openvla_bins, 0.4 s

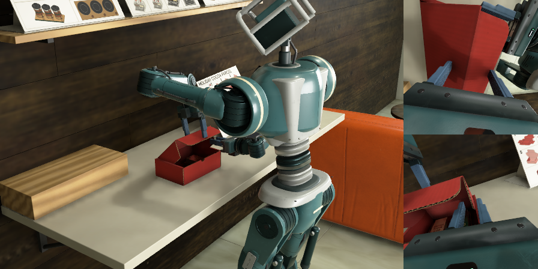R 57 25 2002, -73 -13 67, 68 -21 70, 27. L -23 0 1921, 18 96 21, 73 1 -68, 84. Base. Camera 830, -1 -94 -34

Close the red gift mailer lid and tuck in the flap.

157 105 167 115 107 73 64 128 128 128 129 128 128 193 128 128 128
